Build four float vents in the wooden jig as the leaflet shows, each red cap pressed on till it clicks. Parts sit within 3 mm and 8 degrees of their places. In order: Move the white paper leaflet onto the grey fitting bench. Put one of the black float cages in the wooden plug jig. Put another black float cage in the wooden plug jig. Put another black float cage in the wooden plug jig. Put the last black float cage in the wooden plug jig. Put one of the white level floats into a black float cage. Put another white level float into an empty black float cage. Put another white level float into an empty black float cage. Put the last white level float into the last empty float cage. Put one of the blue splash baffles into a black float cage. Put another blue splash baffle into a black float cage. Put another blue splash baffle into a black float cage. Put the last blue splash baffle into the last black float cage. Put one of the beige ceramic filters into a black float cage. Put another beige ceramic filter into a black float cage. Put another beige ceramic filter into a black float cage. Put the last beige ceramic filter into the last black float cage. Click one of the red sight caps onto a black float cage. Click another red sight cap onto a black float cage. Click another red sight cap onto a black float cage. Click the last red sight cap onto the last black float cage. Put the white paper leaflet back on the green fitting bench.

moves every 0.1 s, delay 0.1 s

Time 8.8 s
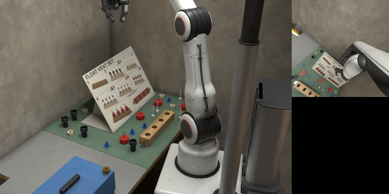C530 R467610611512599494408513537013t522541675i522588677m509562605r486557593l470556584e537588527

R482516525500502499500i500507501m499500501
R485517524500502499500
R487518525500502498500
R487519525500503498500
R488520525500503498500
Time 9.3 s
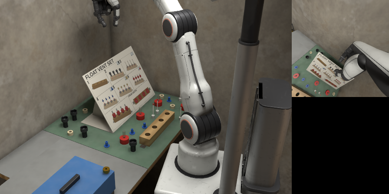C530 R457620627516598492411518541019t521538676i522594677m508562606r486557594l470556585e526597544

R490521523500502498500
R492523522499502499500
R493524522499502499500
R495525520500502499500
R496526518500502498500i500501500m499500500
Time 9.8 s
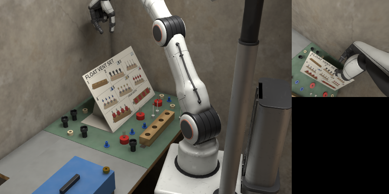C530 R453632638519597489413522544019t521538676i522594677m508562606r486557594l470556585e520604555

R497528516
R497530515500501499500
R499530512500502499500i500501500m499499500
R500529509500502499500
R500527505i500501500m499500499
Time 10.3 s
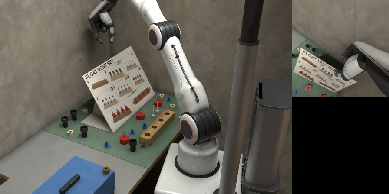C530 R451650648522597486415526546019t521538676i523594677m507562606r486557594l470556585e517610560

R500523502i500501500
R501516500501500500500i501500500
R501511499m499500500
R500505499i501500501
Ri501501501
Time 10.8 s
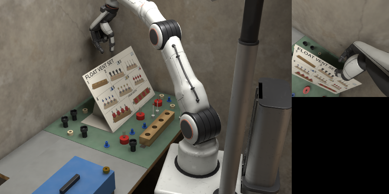C530 R451661649523596486416527547020t521538676i525595678m506562605r486557594l470556585e518609559

R501498498
R502498498500501500500i501500500m499500500
hold
R501499499500500500500
hold
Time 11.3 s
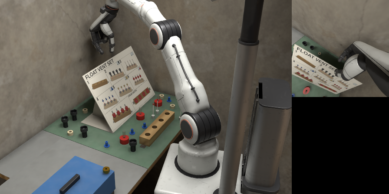C530 R451661650523596486416527547020t521538676i527595678m505562605r486557594l470556585e518609559

hold
R501498498
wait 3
R501498498
R502498497m499500500
hold
Ri501500500
hold
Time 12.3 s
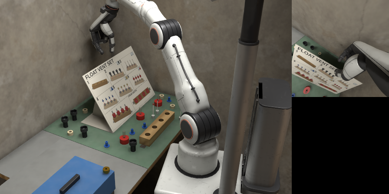C530 R451661649523596486416527547020t521538676i528595678m504562605r486557594l470556585e518608558

hold
R503505498
R505511496
R506514495m499500500
R505514495
R505515495
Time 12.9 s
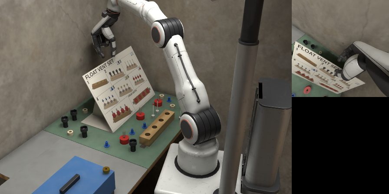C530 R452666648523596486416527547020t521538676i528595678m504562605r486557594l470556585e519606557

R506515495
R506513495
R505512496
R503507497i501500500m499500500
hold
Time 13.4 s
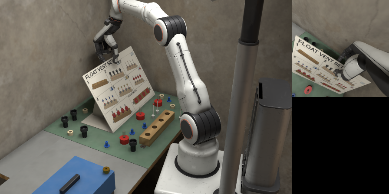C530 R455674646523596486416527547020t521538676i529595678m504562605r486557594l470556585e522603554

hold
Rt500502500i498501499
Rt500505500i498499499
Ri499500500m499500500
Rt500504500i500501500
Rt500504500
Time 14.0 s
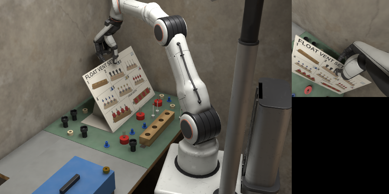C530 R455674646523596486416527547015t521542676i529595678m503562605r486557594l470556585e522603553

Rm499500500
Rt500503500i500501500m498500500
Rt500503500i500501500
Rt500503500i500501500
Rt500503500i500502500
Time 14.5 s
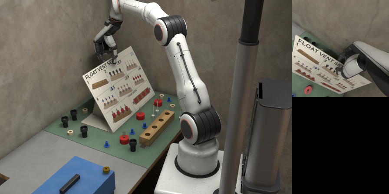C530 R455674646523596486416527547012t522546676i530596678m502562605r486557594l470556585e522603553

Rt500503500i499506500
Rt500503500i499506500
Rt500503500i499506500r499499500
Rt499503500i499505500
Rt499503500i499505500
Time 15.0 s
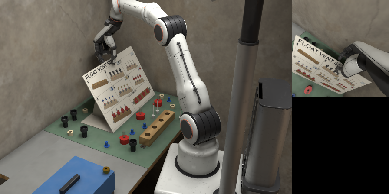C530 R455674646523596486416527547011t522551676i530604678m501562605r485557594l470556585e522603553

Rt500503500i500505500
Rt500503500i499504500
Rt500503500i499504500
hold
Rt500502500i499503500
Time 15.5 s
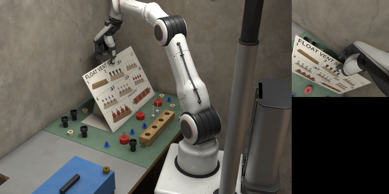C530 R455674646523596486416527547010t521556676i529612678m501562605r485557594l470556585e522603553

Rt500502500
Rt500502500i499502500
Rt500502500
Rt500499499i500499500
Rt500503498i500494500m501500498r500500497l501500498
Rt501507497i500490500m501499495r500500496l501500496
Rt501509497i500489499r500500496
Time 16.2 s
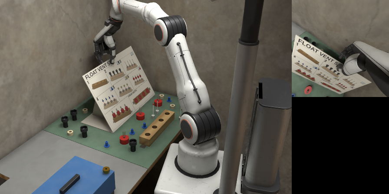C530 R455674646523596486416527547005t522560675i528610678m502562603r485557592l470556583e522603553

Ri499492499m500499495r500500496l501501496
Rt500507498i498495499m500499495r500501496l501501496
Rt500505499m500500495r500501496
Rt500505499i498497500m500500495r500501496l501501497
Rt500504500i498497500m500500495r499501496l500501497
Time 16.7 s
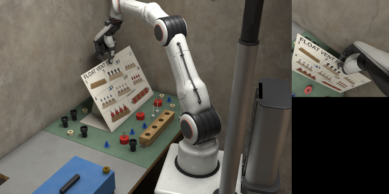C530 R455674646523596486416527547000t522568673i526601677m502561596r485558586l470557578e522603553

Rt500504500i498497500m500500496r499501496l500501497
Rt500505499i498497499m500501497r499501496l500501497
Rt500506499i499497500m500501498l500501497
Ri499497500m500502498r500502498
Rt500505499i499497500r500502498
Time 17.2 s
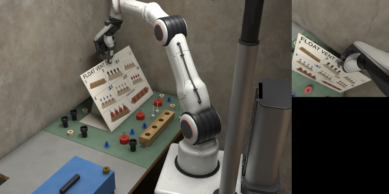C530 R455674646523596486416527547000t522573673i523596677m502562590r485559581l468559573e522603553

Ri499496499m500502499r500502499
Ri500496499m501502499r500502499
Rm502501499
Rm503501500
hold
Rm502500500
Rm502500500
hold
R501499498
R506496496i500498500m501500500
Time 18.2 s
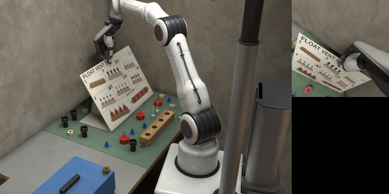C530 R455674646523596486416527547000t522574673i523594676m507564589r485561579l468559572e522603553

R513492492
R523487487
R530483483i500496499m501500500
R531480483
R526476485
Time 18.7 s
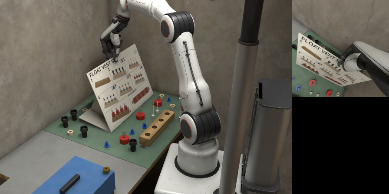C530 R465668640523596487416526548000t522574673i522595677m508564589r485561579l468559572e527597546

R516466490
R506457495
R500455497t500500499
R497460495t500498499
R491473488t499485504i499504502m500498517r501496514l502496512
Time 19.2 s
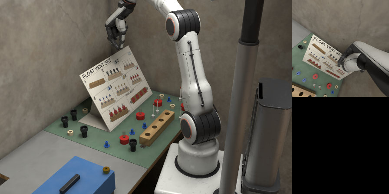C530 R471647636522597487416526548000t523574673i522593676m509564589r485561579l468559572e531594542

R491488489i499502502
R496498494i499501501
Ri499496500
R501499499500500500500i500495500m500500501r500500501
hold
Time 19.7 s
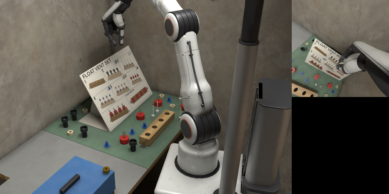C530 R468644634523596487416527547000t522560677i521593678m509562605r486557593l470555584e530594541

Ri500495500
Ri500495500
Ri500495500
Ri501494500
Ri501494500
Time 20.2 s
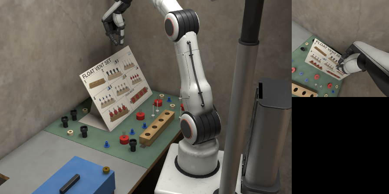C530 R468644634523596487416527547000t522560677i522587678m509562606r486557594l470555584e530594541

R500498499t499490500i500497500
R497493502t499485500i499505500
R492488506t500481500i499511500
R481492515t500486500i499512500
R471501523
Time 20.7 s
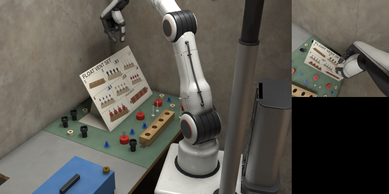C530 R464641637523596487416526548015t521541677i522592678m509562606r486557594l470555584e527598547

R466514526
R467523526
R474532520
R483537513
R492531506
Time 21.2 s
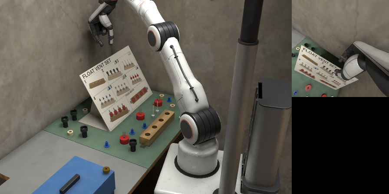C530 R449652649524596486416528547019t521538677i522595678m509562606r486557594l470555584e516611561

R498521502
R501510499
R501503499
hold
hold
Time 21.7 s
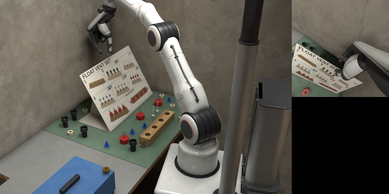C530 R448661650523596486416527547019t521538677i522595678m509562606r486557594l470555584e516611561

R501499498
hold
hold
hold
R503504498
R504511497
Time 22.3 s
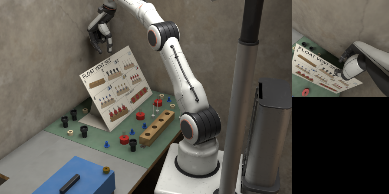C530 R448662650523596487416527547019t521538677i522595678m509562606r486557594l470555584e516610560

R505514496
R505515497
R506514497
R506515496
R505514496
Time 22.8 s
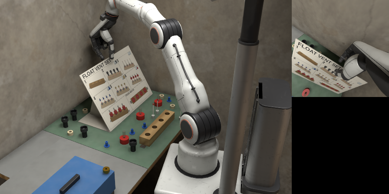C530 R451671649523596486416527547019t521538677i522595678m509562606r486557594l470555584e519607557

R504512497
R503506498
hold
hold
Rt500505500i500496500
R501499499t500507500i500494500
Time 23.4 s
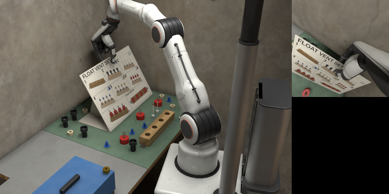C530 R452674648523596487416527547019t521538677i522595678m509562606r486557594l470555584e519606556

Ri500494500
Rt500506500i500494500
Rt500505500i500494500
Rt500505500i501494500
Rt500505500i501493500
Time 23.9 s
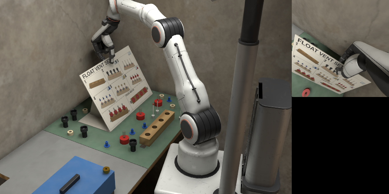C530 R452674648523596487416527547006t521547677i522587679m509562606r486557594l470555584e519606556

Rt500505500i501494500
Rt500505500i501494500
Rt500505500i500495500
Rt500505499i500499499
Rt500501499i500496499
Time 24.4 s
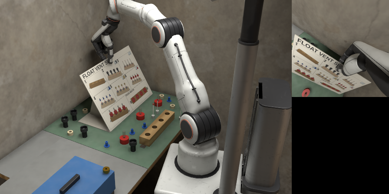C530 R452674648523596487416527547000t522555677i523579679m509562606r486557594l470555584e519606556

Rt500504498i501492497m500500499r500500499l500500499
Rt501509497i503486496m500500495r500500496l501501497
Rt501515495i503484494l501501496
R502498498m500500495r500500496l501501496
R507495495m500500495r500500496l501501496
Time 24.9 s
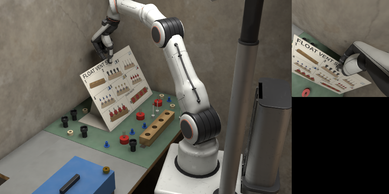C530 R452674648523596487416527547000t522557676i524576678m509562602r486557590l470556582e519606556

R514491491r500500496
R522487487m500500496r500501496l500501497
R528484483m500500496r500501496l500501497
R530481482
R527477484500500500500t501514495m500500496r500501496l500501497
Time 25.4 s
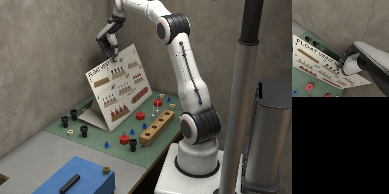C530 R462669643523597487416526548000t522557676i524575678m509562594r486558584l470558576e527597547

R516467490i502486495m500501496l500501497
R507458495
R501456496t502514495m500502498r499502498l500501499
R497462494
R490474485
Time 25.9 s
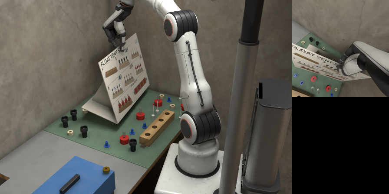C530 R468650639522597488416525548000t521556676i523575678m509564590r486559580l469559573e529595544

R483486475
R477493467
R475495463
R474497460
R475496461
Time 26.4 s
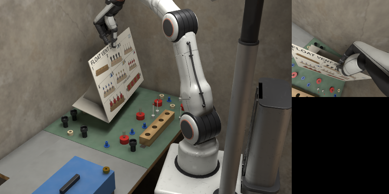C530 R458645626523596487416526548000t521556676i523575678m509564590r486560580l469560572e529593537

R474497461
R475497462
R474497461
R474496461
R475497461
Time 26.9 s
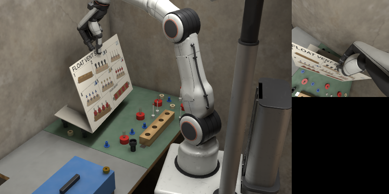C530 R442644603523596487416526548000t521556676i523575678m509564590r486560580l469560572e529590526

R475497461499500501500
R476498461
R478499460t503515495i502487495m500500499r500501499
R479499460
R479499460
